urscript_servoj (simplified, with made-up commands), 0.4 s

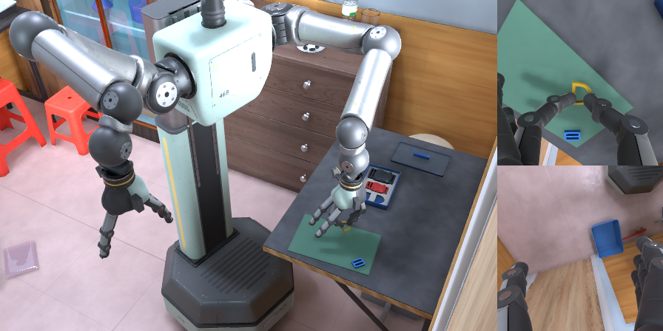R joints 9 136 -11 110 -73 43 18, 361 -527 1136, 0 0 -100, 0 100 0, 126, tips 0 -75 145, 23 74 147, 0 74 147, -23 74 147. L joints 100 9 -114 88 -67 10 49, 529 14 853, 0 0 -100, 50 87 0, 8, tips 0 13 145, 23 -91 138, 0 -12 147, -23 -90 139. Torso joints 704. Base. Camera 1080 -859 1972, -55 51 -66, 71 71 -4
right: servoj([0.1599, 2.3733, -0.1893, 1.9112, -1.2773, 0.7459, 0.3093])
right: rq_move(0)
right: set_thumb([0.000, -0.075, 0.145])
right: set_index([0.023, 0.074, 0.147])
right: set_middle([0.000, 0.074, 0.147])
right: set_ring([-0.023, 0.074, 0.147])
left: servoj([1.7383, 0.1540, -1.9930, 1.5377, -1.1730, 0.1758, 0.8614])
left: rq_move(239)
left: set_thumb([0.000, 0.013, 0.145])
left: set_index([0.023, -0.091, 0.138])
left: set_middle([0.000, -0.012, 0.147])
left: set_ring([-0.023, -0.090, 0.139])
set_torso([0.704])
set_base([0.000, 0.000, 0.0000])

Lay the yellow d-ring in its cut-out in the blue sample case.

right: servoj([0.1597, 2.3715, -0.1897, 1.9128, -1.2761, 0.7436, 0.3112])
left: servoj([1.8088, 0.3922, -2.0820, 1.7068, -1.0650, 0.1875, 0.4571])
left: rq_move(255)
left: set_thumb([0.000, 0.002, 0.140])
left: set_index([0.023, -0.080, 0.144])
left: set_middle([0.000, 0.006, 0.139])
left: set_ring([-0.023, -0.085, 0.142])
set_torso([0.705])
set_base([0.000, 0.000, -0.0005])
